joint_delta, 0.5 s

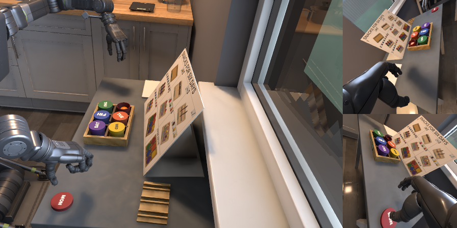R joints 118 89 -114 118 97 -48 -16, 429 -339 69, 1 0 -100, 75 66 1, 70, tips 15 4 124, 23 89 126, 6 89 125, -10 40 66, -22 39 60. L joints 111 76 -94 107 108 -61 -22, 480 311 143, 0 0 -100, -64 77 -1, 64, tips 15 -7 124, 24 -86 125, 6 -86 125, -10 -40 66, -21 -39 59. Torso joints 179. Base. Camera 631 -865 641, 9 82 -56, 100 -5 8

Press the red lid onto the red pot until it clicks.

R463550490457546510376500t500500500m500500500r500500500l500500500 L500500500500500500500501t500500500i500500500m500500500r500500500l500500499 B500500500
